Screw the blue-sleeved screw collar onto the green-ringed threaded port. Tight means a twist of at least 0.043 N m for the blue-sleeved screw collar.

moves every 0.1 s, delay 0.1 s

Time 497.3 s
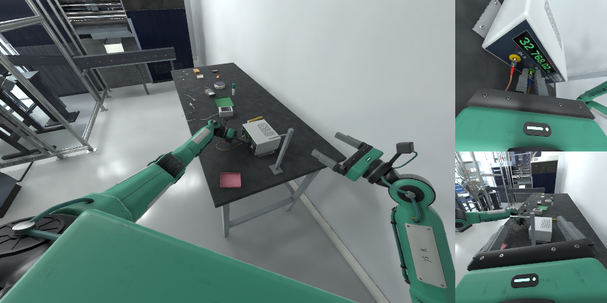C547 R581589340445507583582488556110e620638218 L529655413592536489522425438009e445616333

L499499498521500508500
L498499498533500512500
L498500498543500516500e468518483
L498500498550500519500
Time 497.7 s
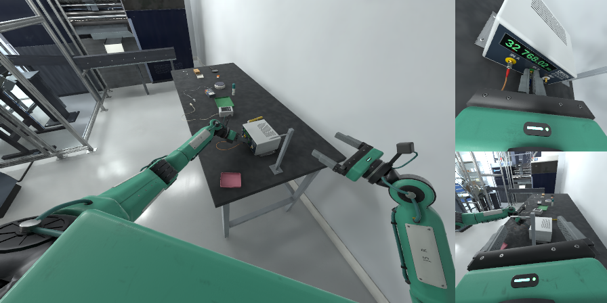C547 R581589340445507583582488556110e621638218 L530655413586550506531456416008e437620330

L498500498553501520500
L498500498552502519500
L498500498549502518500
L498500498544502516500
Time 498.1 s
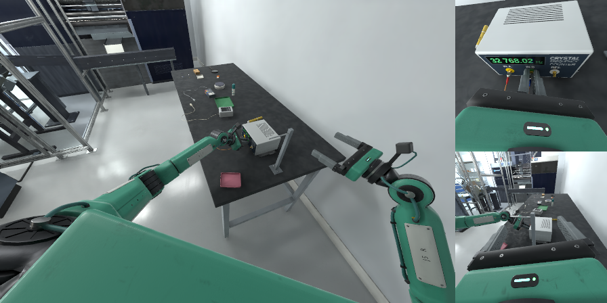C547 R581589340445507583582488556110e621638219 L530655413572554543534527410008e424626323

L498500498534501513500
L498499498523501509512
L498499498513501505500e506510488
L498499498
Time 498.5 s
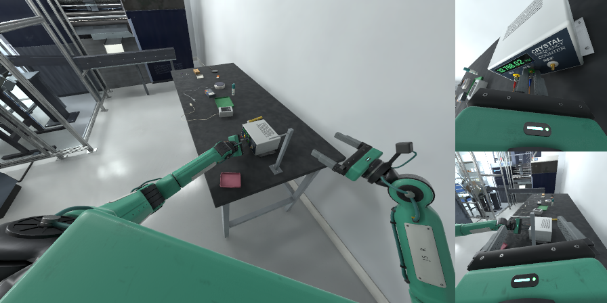C547 R581589340445507583582488556110e620638219 L529655413563537568523575438020e425635313

hold
hold
L500499499
R499499499
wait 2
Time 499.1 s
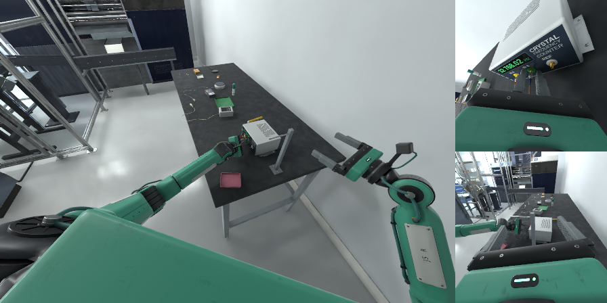C547 R581589340445507583582488556110e621638218 L529655413563536569522577440020e426637312

L499499499499500500500
L499499499494500498500
L500498499487500495500
L499498499476500491500
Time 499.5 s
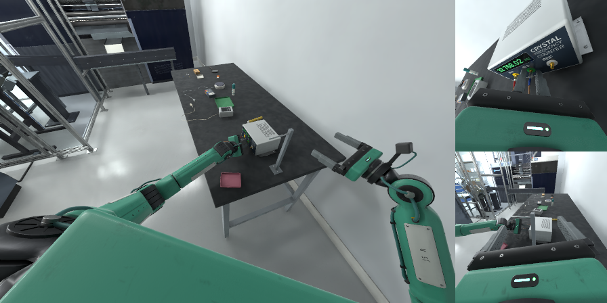C547 R581589340445507583582488556110e621638219 L529655413564539566524572435020e425636312

L499499499465500487500e497478525
L498499501456500484500e507480523
R500499499 L500499500450500482500
L501498499447501480500
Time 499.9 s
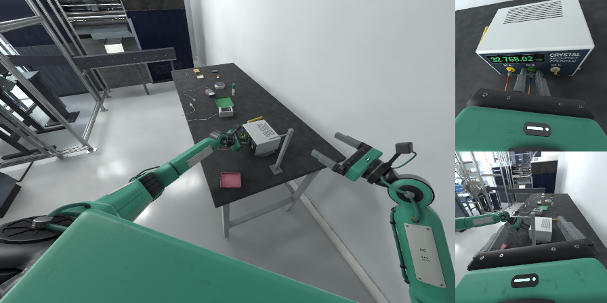C547 R581589340445507583582488556110e621638219 L529656413574555540534521408020e424628321

L500498498447501480500
L501497498451500482500
L501497499458500484500
L500498498470500488500
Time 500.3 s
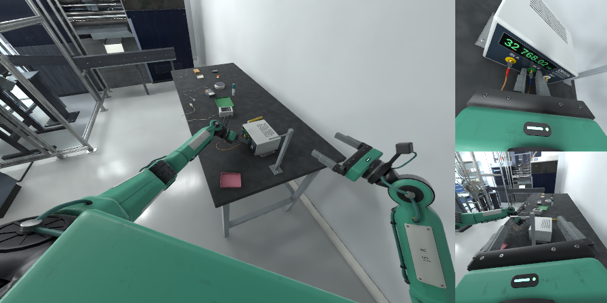C547 R581589340445507583582488556110e621638218 L529655413589546499529444422020e436621329

L500499498481500493480
L499499498496500499500
L499498499510500504500
L499498498524500509500e481515489
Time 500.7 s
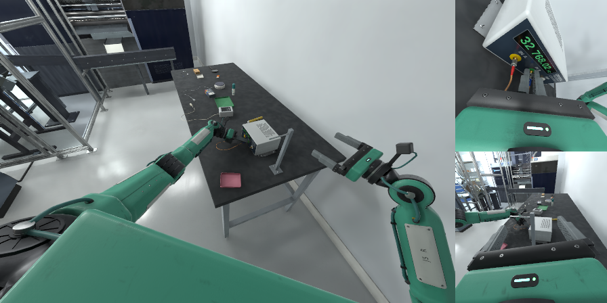C547 R581589340445507583582488556110e620638218 L529655413592537489523426437009e444616333

L498498498535500513500
R499499499 L498499498544500516500
L498499498551501519500
L498499498553501520500e471513483
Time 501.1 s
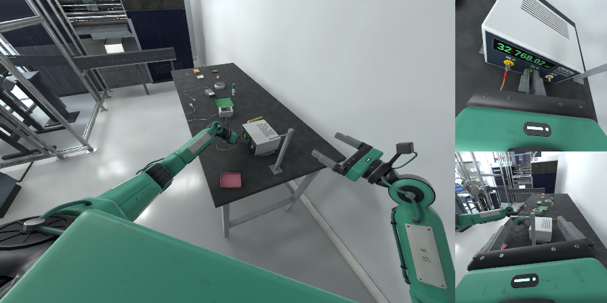C547 R581589340445507583582488556110e621638219 L530655413581555518535479409008e433623328

L498499498552501519500
L498499497548502517500
L498499497542502515500
R499499499 L498499497531502512500
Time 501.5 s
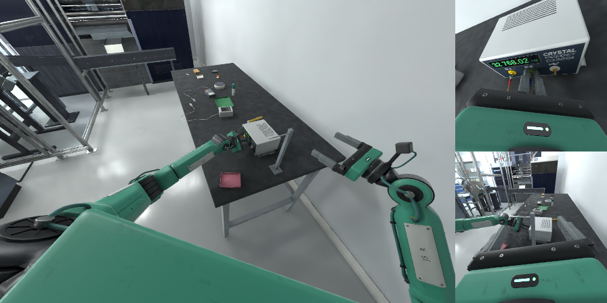C547 R581589340445507583582488556110e620638219 L529655413567546558530555422008e423629319

L498498497520501508512
L498498497506501503500
L499499498493501497500
L499499501479500492500e494482520
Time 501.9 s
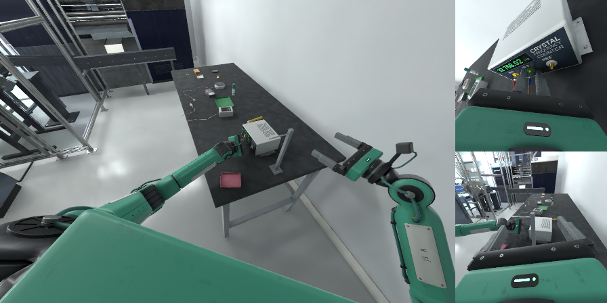C547 R581589340445507583582488556110e621638219 L529655413564538567524573436020e425636312

R499500500 L500500500466500488500e496477525
L499498500457501485500e504478525
R499499499 L499499499451501482500
L500498498448500480500
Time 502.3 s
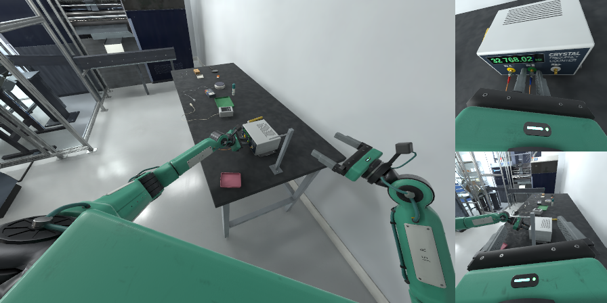C547 R581589340445507583582488556110e621638219 L529655413573555542533525409020e424628321

L500497499447500480500
L501497499450501481500
L501498499456500483500
L501498498467500488500
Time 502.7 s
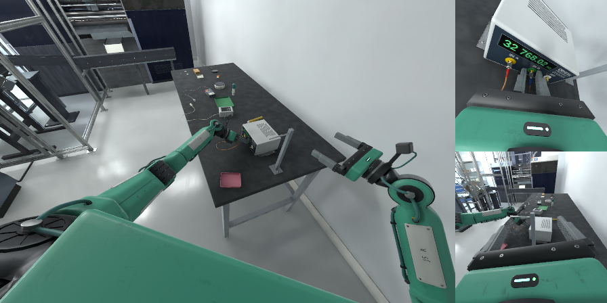C547 R581589340445507583582488556110e621638218 L529655413588547500529446421020e435621329

L500499498479500492480
L499499498493500498500
L499499498506500503500
L499498497521500508500e484514490
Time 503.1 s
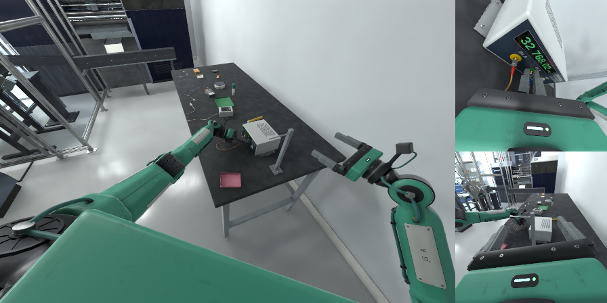C547 R581589340445507583582488556110e620638218 L529655413592538490523426436008e444616333

L499498497533500512500
L498499498543500516500
L498499498550501519500
L498499498552501519500
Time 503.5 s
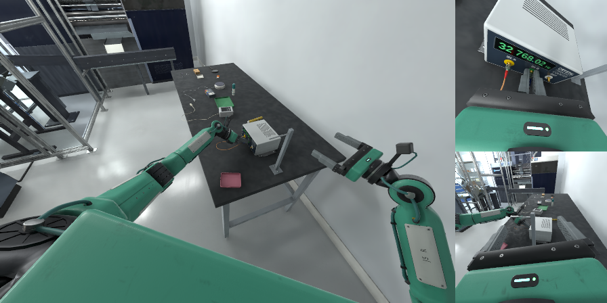C547 R581589340445507583582488556110e621638218 L530655413582555516534474410008e434622328

L498500498550502518500e478513483
L498499497546502517500
L498499497543501516500
R499499499 L498499497536501513500
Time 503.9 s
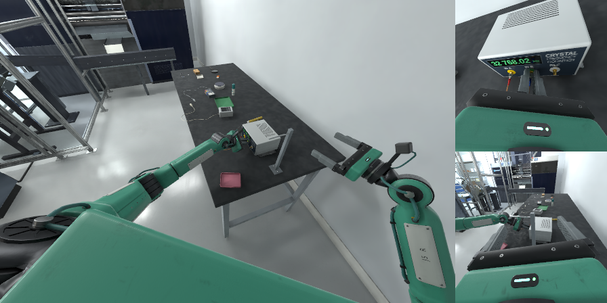C547 R581589340445507583582488556110e620638219 L529655413568549555531549419008e423628321

L498499497525502509500e507518480
L498499498512502505512
L498499498499501500500
L499498498485500494500
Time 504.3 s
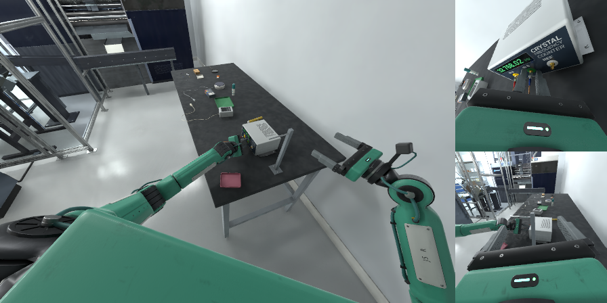C547 R581589340445507583582488556110e621638218 L529656413564538567523574437020e426636312

R499499500 L499497499471500489500e494479524
L499499500460500486500e501478525
L499499500452501483500e512481524
L500498499447501480500
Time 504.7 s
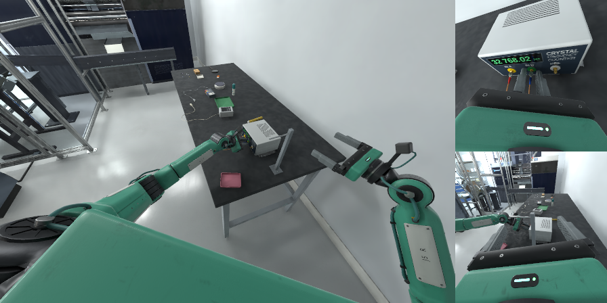C547 R581589340445507583582488556110e621638219 L529656413571553546533532411020e424630319

L501497499446500479500
R499499498 L501497499448500481500
L501498498454501483500
L500498498464501486500
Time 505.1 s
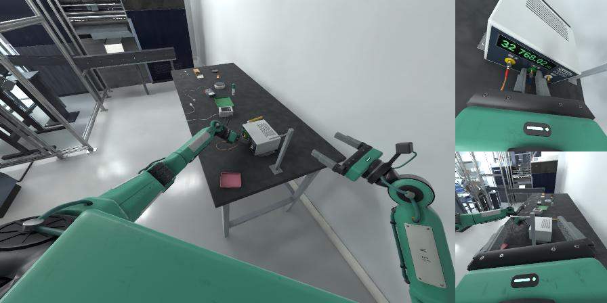C547 R581589340445507583582488556110e621638218 L529655413587549503530451418020e435622328

L500498498475500490500
L500498499488500496480
L499499499503500502500
L499499498517500506500
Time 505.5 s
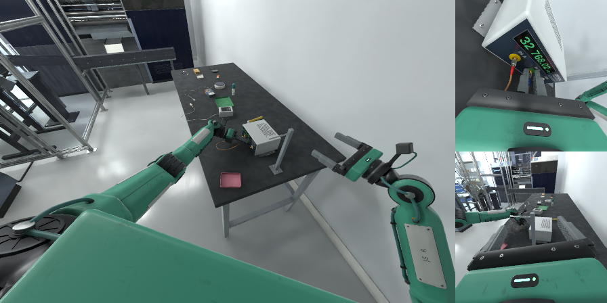C547 R581589340445507583582488556110e620638218 L529655413592537489523426437008e445616333

L499498498530500511500e476518486
L499499498540500515500
L498499498548500518500
L498499498552501519500
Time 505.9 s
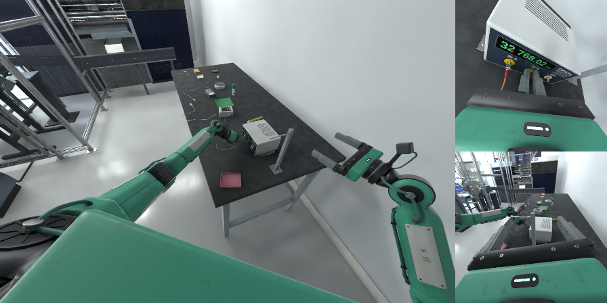C547 R581589340445507583582488556110e621638218 L530655413583554513533469411008e436622328

L498500498553501519500e475514482
L498499498550502518500
L498499498545502517500
L499499497538502514500
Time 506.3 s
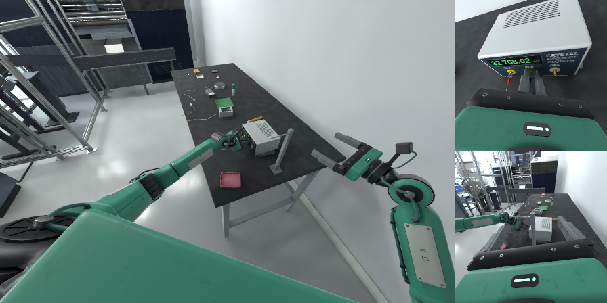C547 R581589340445507583582488556110e621638219 L529655413568549554531548418008e424629320

R499499499 L499499497527501510500
L498499498515501506512
L498499498507501503500
hold
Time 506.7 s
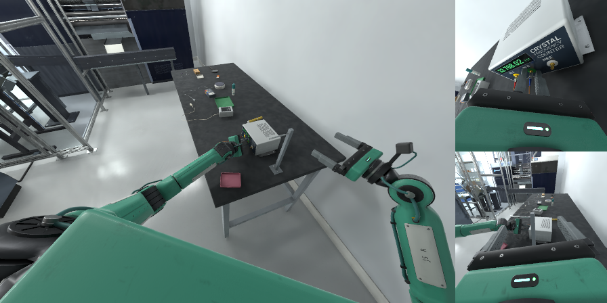C547 R581589340445507583582488556110e621638218 L529655413563536569522576439020e426637312

R499499499
hold
L499499499
hold
hold
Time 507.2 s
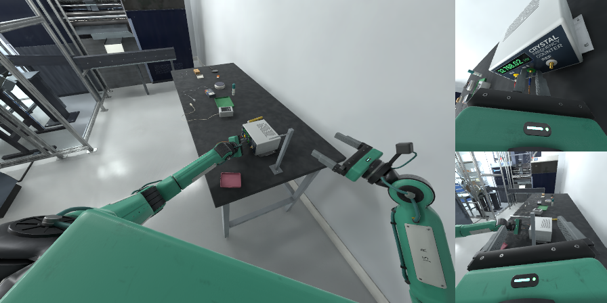C547 R581589340445507583582488556110e621638218 L529655413563536569522577440020e426637311

L499499499494500497500
L499498499486500495500
L499498500475500491500e494481521
L499499500464500487500e498479524
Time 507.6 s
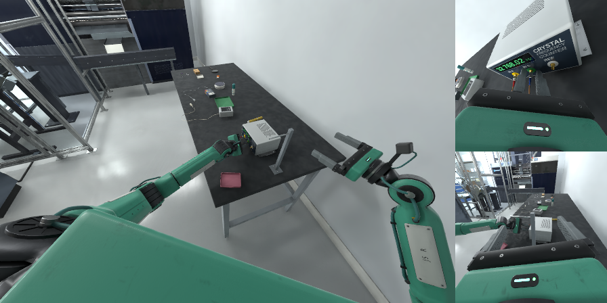C547 R581589340445507583582488556110e621638219 L529655413565542563526566429020e424635314

L499499500455500483500e507480523
L499498500449500481500
L500498499446501480500
L501497499446501480500e537484519
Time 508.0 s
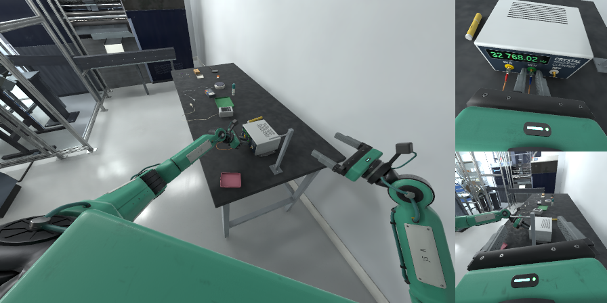C547 R581589340445507583582488556110e621638218 L529655413578556528535498406020e427626323

L501497498452500481500
L501498498459500485500
L500499498471500489500
L500498498483500494480
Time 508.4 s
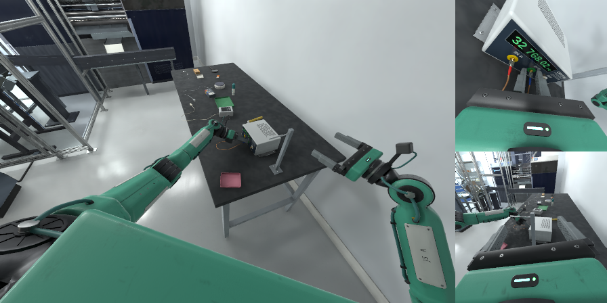C547 R581589340445507583582488556110e621638218 L529655413591541493525432431020e441619330

L499500498497500499500
L499498500511500504500
L499498498525500509500
L499498498536500514500
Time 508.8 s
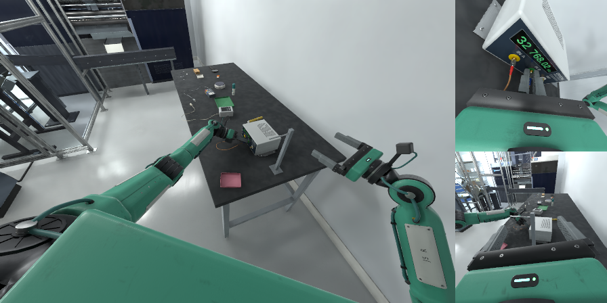C547 R581589340445507583582488556110e621638218 L529655413591542494526434429008e443618331

L499499498545500517500
L498499498552501519500e468516482
L498499498554501520500
L498499498553501519500
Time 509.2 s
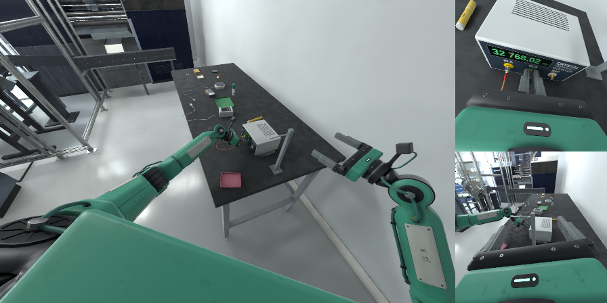C547 R581589340445507583582488556110e621638219 L529655413576556531536503407008e429625325

L499499498548502517500
R499499500 L499499497540502515500
L499498497529502511500
L499498497518501507512
